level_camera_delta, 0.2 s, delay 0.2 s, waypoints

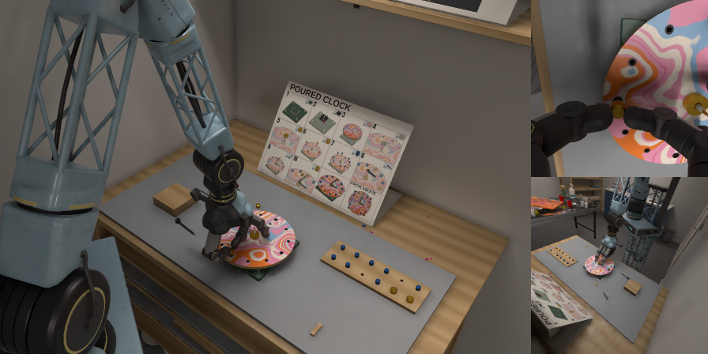R -64 846 844, 7 99 8, 63 -11 77, 9, tips 0 -18 159, 30 94 176, 0 14 160, -30 95 176. Camera 1778, 1 59 80, 100 -2 0

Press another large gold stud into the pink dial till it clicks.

R499507501500501501491t500512492i500500500m500482489r500500500
